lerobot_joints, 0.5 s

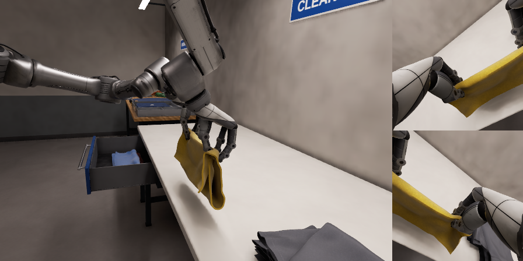R joints 115 43 -124 90 -97 39 -102, 689 -104 1011, -2 0 -100, 100 0 -2, 3, tips 16 35 134, 26 55 136, 4 54 136, -12 52 131. L joints 65 41 -59 109 43 -89 74, 690 89 1012, -2 0 -100, -100 0 2, 4, tips 16 -34 135, 28 -54 135, 10 -56 138, -12 -53 132. Torso joints 732. Base. Camera 432 -650 1227, 33 91 -24, 94 -34 3
{"right_j1.pos": 115.4, "right_j2.pos": 43.3, "right_j3.pos": -123.7, "right_j4.pos": 90.0, "right_j5.pos": -96.9, "right_j6.pos": 38.9, "right_j7.pos": -102.2, "right_grip.pos": 3, "right_thumb_x.pos": 16.0, "right_thumb_y.pos": 35.1, "right_thumb_z.pos": 134.2, "right_index_x.pos": 25.6, "right_index_y.pos": 55.1, "right_index_z.pos": 136.1, "right_middle_x.pos": 3.6, "right_middle_y.pos": 53.9, "right_middle_z.pos": 136.0, "right_ring_x.pos": -11.7, "right_ring_y.pos": 51.9, "right_ring_z.pos": 131.2, "left_j1.pos": 65.0, "left_j2.pos": 40.7, "left_j3.pos": -58.8, "left_j4.pos": 109.0, "left_j5.pos": 42.6, "left_j6.pos": -89.4, "left_j7.pos": 73.8, "left_grip.pos": 4, "left_thumb_x.pos": 15.8, "left_thumb_y.pos": -34.5, "left_thumb_z.pos": 135.1, "left_index_x.pos": 27.8, "left_index_y.pos": -53.8, "left_index_z.pos": 135.4, "left_middle_x.pos": 9.9, "left_middle_y.pos": -55.9, "left_middle_z.pos": 137.8, "left_ring_x.pos": -11.6, "left_ring_y.pos": -53.1, "left_ring_z.pos": 132.2, "t1.pos": 731.9, "forward.pos": 0.0, "left.pos": 0.0, "turn_left.pos": 0.0}

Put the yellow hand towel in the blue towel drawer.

{"right_j1.pos": 119.4, "right_j2.pos": 46.2, "right_j3.pos": -124.0, "right_j4.pos": 103.4, "right_j5.pos": -100.8, "right_j6.pos": 41.8, "right_j7.pos": -92.8, "right_grip.pos": 0, "right_thumb_x.pos": 20.0, "right_thumb_y.pos": 67.1, "right_thumb_z.pos": 121.1, "right_index_x.pos": 20.2, "right_index_y.pos": 36.4, "right_index_z.pos": 127.6, "right_middle_x.pos": 5.1, "right_middle_y.pos": 43.2, "right_middle_z.pos": 130.3, "right_ring_x.pos": -11.7, "right_ring_y.pos": 51.5, "right_ring_z.pos": 131.0, "left_j1.pos": 62.7, "left_j2.pos": 43.5, "left_j3.pos": -58.2, "left_j4.pos": 122.6, "left_j5.pos": 45.3, "left_j6.pos": -97.4, "left_j7.pos": 81.1, "left_grip.pos": 0, "left_thumb_x.pos": 19.8, "left_thumb_y.pos": -68.9, "left_thumb_z.pos": 121.7, "left_index_x.pos": 20.8, "left_index_y.pos": -38.2, "left_index_z.pos": 128.1, "left_middle_x.pos": 5.8, "left_middle_y.pos": -41.7, "left_middle_z.pos": 130.8, "left_ring_x.pos": -11.5, "left_ring_y.pos": -51.4, "left_ring_z.pos": 131.4, "t1.pos": 732.0, "forward.pos": 0.0, "left.pos": -0.1, "turn_left.pos": 0.0}
